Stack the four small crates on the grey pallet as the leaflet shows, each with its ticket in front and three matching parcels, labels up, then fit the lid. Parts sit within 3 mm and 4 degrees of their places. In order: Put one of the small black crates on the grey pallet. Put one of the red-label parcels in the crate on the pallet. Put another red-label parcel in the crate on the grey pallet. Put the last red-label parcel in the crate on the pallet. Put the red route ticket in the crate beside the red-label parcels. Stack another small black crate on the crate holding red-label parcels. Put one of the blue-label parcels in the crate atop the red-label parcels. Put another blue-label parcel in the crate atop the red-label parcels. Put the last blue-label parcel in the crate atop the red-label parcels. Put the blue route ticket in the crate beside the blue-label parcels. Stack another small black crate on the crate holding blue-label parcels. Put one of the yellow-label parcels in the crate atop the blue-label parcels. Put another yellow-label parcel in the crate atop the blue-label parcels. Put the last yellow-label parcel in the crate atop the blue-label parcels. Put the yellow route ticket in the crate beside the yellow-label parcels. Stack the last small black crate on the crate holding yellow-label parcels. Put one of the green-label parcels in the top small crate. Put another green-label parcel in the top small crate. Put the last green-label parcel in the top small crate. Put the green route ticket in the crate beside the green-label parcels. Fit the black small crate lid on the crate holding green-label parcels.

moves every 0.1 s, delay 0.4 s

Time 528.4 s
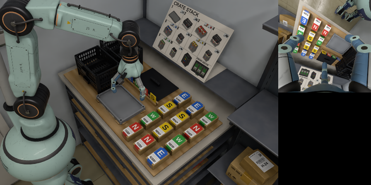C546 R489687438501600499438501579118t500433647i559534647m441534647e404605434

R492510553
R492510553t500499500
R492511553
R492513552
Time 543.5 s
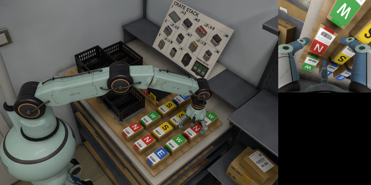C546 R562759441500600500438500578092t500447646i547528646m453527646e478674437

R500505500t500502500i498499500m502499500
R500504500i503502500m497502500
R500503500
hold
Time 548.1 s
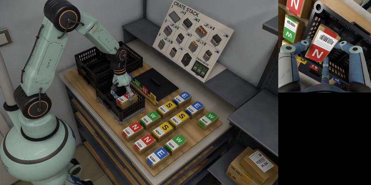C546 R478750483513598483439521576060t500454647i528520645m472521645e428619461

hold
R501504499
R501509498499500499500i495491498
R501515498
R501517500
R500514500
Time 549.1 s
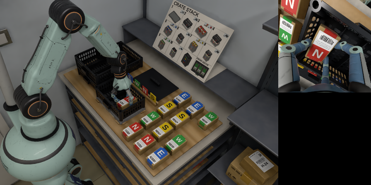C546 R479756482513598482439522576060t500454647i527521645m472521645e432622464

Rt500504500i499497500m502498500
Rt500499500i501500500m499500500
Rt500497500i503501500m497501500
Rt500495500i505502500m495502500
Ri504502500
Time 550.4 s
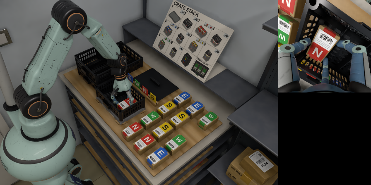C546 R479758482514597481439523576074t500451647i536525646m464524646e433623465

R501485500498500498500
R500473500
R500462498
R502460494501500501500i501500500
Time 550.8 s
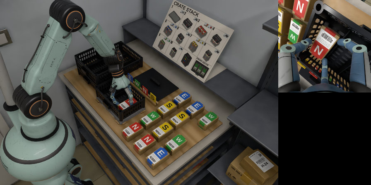C546 R479755481524592469442539572077t500453647i540524647m460524647e431623468

R505464487502500503500
R509473476504500504500m499500500
R513485467505500504500
R515500461506500505500
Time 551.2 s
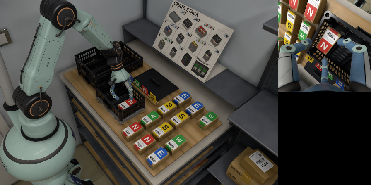C546 R480742480525592469443540571077t500453647i540524647m460523647e425618464

R517511459507500506500
R518516456507500506500
R519517454507500506500
R518518454507500506500
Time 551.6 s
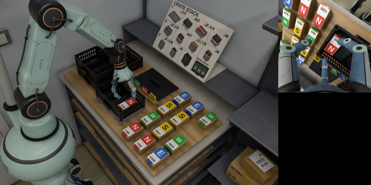C546 R484733469520595475440532574077t500453647i540524647m459523647e419612452

R518519454507500506500
R518519455507500505500
R517521458507500505500
R515524463506500504500
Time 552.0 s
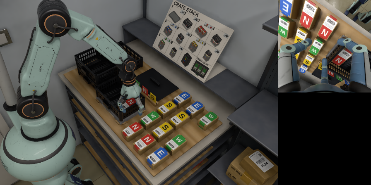C546 R491740450511598486438518577077t500453647i540524647m459523647e426613445

R512525472505500503500
R507521484
R502515494
R500508499
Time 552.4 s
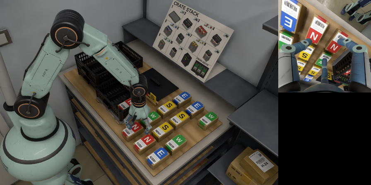C546 R499749432502600497438504578077t500453647i540524647m459523647e439619436

R499503500500500500500
hold
hold
hold
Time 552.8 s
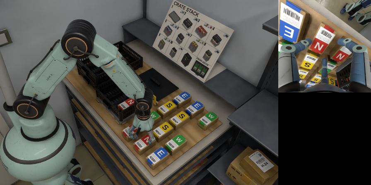C546 R501757426500600500438500578077t500453647i540524647m459523647e448625431

R500504499t500495500i505502500m496503500
R500509498
R501514499i504502500
R501517500m498501500
R500514500
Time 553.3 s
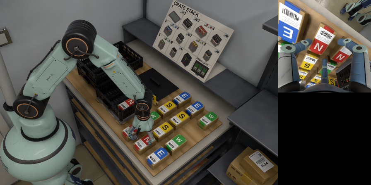C546 R501757426500600500438500578077t500453647i540524647m459523647e448625431

R500509500
hold
R500501500
hold
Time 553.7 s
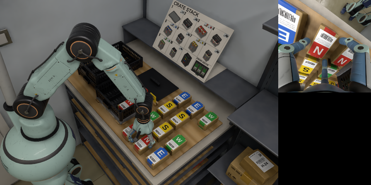C546 R501763425500600500438500578087t500449647i545526647m456526647e452628431

hold
Rt500512500i490494500m510494500
hold
Rt500512500i490494500m510494500
Rt500502499i499498499m501498499
Rt500507498i494495498m505495498
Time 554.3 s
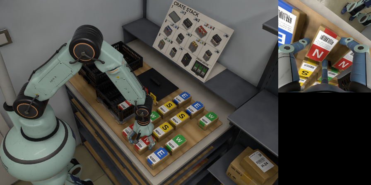C546 R501765425500600500438500578087t500448647i545526647m455526647e453630431

Rt500513497i489491497m511491497
R500496500t500515497i487490497m513490497
R500490500t500517497i488489497m512489497
R498481504i492489498m508489498
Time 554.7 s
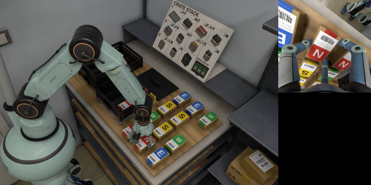C546 R501765425500600500438500578072t500455647i537523647m463523647e453630431

R494472511501500501500t500516497i494488497m505490498
R489470522i495487498m503490499
R483473533502499502500
R479477539503499503500i496486498m502489499
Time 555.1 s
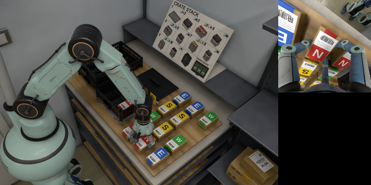C546 R501763425500600500438500578065t500455647i532522646m469521646e452628431

R478477542503500503500
R478477542503500503500
R478477543504500503500i496486497m501489498
R478479543504500503500
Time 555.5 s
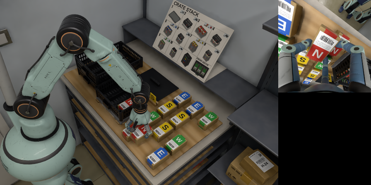C546 R497751434499600502437498578064t500455647i532522646m470521646e442621435

R477481544503500503500i497486498m500489499
R477484544503500503500
R477485544504500503500i497487498m499489499
R477486545504500503500
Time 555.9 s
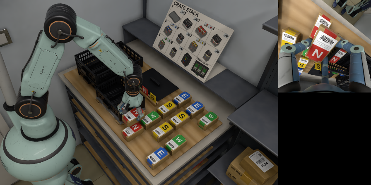C546 R487742452496600506438493578064t500454647i532521646m470520646e431615441

R476486546504500503500
R477487545504500503500
R477486545504500503500
R478491544504500503500
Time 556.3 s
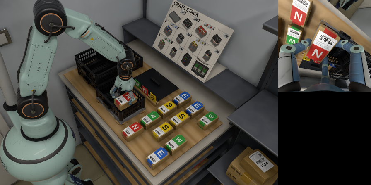C546 R477734471492599510438488577064t500453647i532520646m469519646e422611445

R480498540504500503500
R484510533503500503500
R487524526
R492536516502500501500
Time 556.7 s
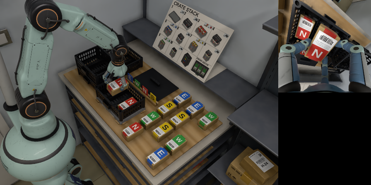C546 R467728491489598514439482577064t500453647i532520646m469519646e417610448

R497542507
R500538502
R501526500
R500514499
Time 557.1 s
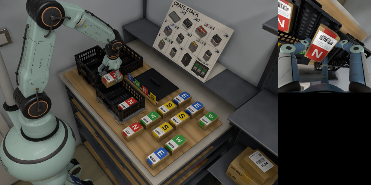C546 R459732506485597518439477576064t500453647i532520646m469519646e418612454

R500506499
hold
R500500500
hold
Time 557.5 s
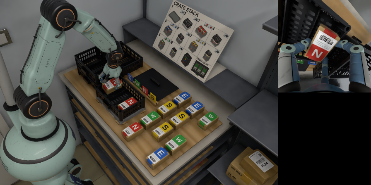C546 R458747508485597519439476576064t500453647i532520646m469519646e426618461

hold
R500504499500499499500
R500510499
R500515500500499499500
R500516501
R500513500
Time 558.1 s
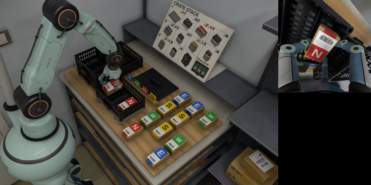C546 R458749507485597519439476576064t500453647i532520646m469519646e427618462

R500508500
R500503500
hold
hold
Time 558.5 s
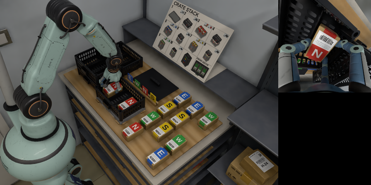C546 R458754507486597519438477575064t500453647i532520646m469519646e430621464

Rt500509499i498495499m500496499
Rt500499500i499500500m501500500
Rt500498500i502501500m498501500
Rt500496500i504501500m496502500
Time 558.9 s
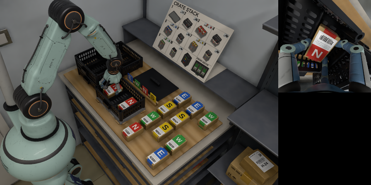C546 R458756507486597519438477575064t500453647i532520646m469519646e431622465

Ri504501500m496501500
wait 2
Rt500503500i503501500m497501500
R500498500503500503500t500504500i505501500m494503500
R500494500507501507500
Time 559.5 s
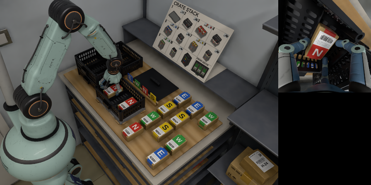C546 R458756507486597519438477575072t500449647i535522646m466521646e431622465

R501492500510501509500
R501492500511501509500
R501491500508501507500
R501487500504500504500
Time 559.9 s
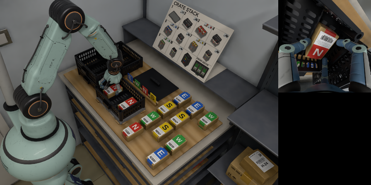C546 R458756507483596522439473574075t500451647i538523646m462522646e431622465

R500479500
R499468500500500500500
R501460496m500500501
R503460490498500499500
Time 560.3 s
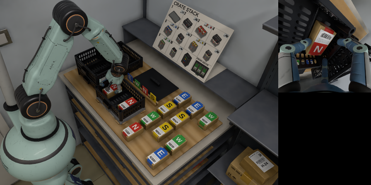C546 R458752508473590534444457571077t500452647i540523646m460524646e435622461

R508468482497500498500
R512480474495500497500m500499500
R516493465494500496500
R518504460493499495500
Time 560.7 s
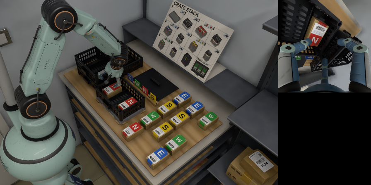C546 R459737507473590534444457571078t500452647i540523646m460524646e428616456

R520511457493499494500
R520514456492500494500
R520516454492500494500
R520516454492500494500
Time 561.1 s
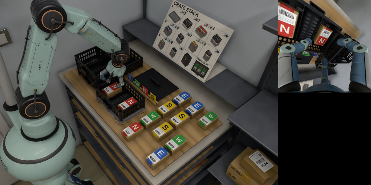C546 R464730494478594528442465573077t500452647i540523646m460523647e421612449

R520517455492500494500
R520518456491500494500
R520520457492500494500
R518521460493500494500
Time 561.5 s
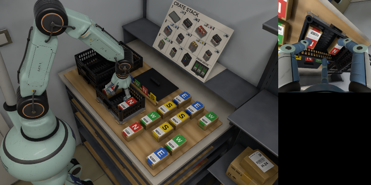C546 R473736474486597518439477576077t500452647i540523646m460523647e424612445

R516524464493500494500
R513528471494500495500
R509528479495500497500
R505523489
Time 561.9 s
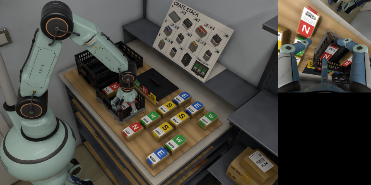C546 R482744455494600508438490578077t500452647i540523646m460523647e429614442

R502514496
hold
hold
R500500500500500499500
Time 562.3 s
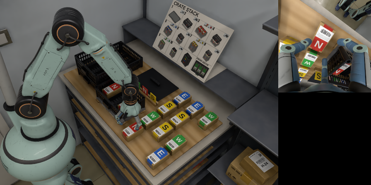C546 R487755444499600500438499578077t500452647i540523646m460523647e438619440

hold
hold
R499504501t500496500i505503501m495503500
R498509501
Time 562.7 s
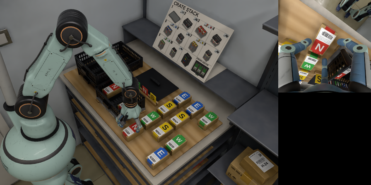C546 R487757443500600500438500578077t500452647i540523646m460523647e441620440

R498514501t500496500
R499517501i502501500
R500514500
R500509500
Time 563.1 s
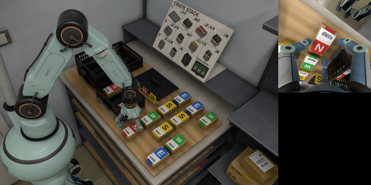C546 R487758444500600500438500578081t500451647i542524647m458524647e441621440

R500504500
hold
hold
Rt500506500i495497500m505497500
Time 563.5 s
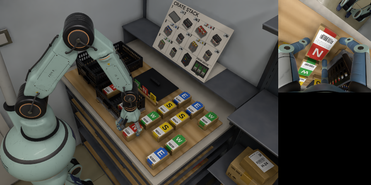C546 R486764444500600500438500578087t500448647i545526647m455526647e445624441

Rt500512500i490494500m510494500
Rt500512500i490494500m510494500
Rt500499500i490494500m511494500
Rt500503499i498497499m502497499
Rt500509498i494494498m506494498
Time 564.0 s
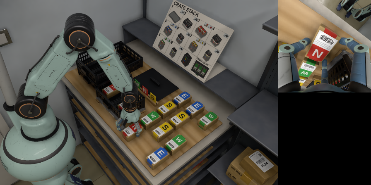C546 R486765444500600500438500578083t500451647i543525647m457525647e446625441

Rt500517497i491492497m508492497
Rt500517497i490491497m509491497
R500499500t500518496i489489497m510490497
R500494500t500516497i492489497m509488497
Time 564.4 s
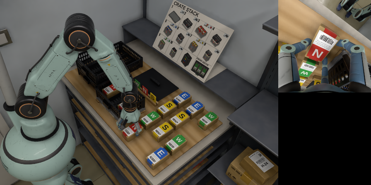C546 R486765444500600500438500578070t500453647i536522647m465521647e446625441

R500486501i495489498
R498475506i497489498m507486497
R495465512
R494458518500499500500i497489498m506486497
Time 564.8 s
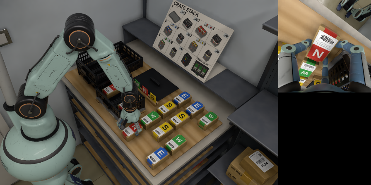C546 R486765444500600500438500578065t500455647i531521646m467522646e446625441

R492457521
R491462525i498490499m505486498
R490468529
R488475536i499490499m504486498
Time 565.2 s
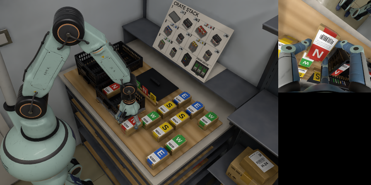C546 R485753447501600500438500578064t500454647i531520646m468521646e438619441

R486481542
R484484545i500489498
R484485546
R485488545
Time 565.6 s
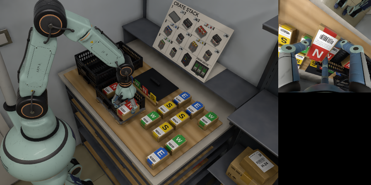C546 R481737459501600500437501578065t500454647i531520646m468521646e424612443

R485493543
R487505538
R489518531
R493529521
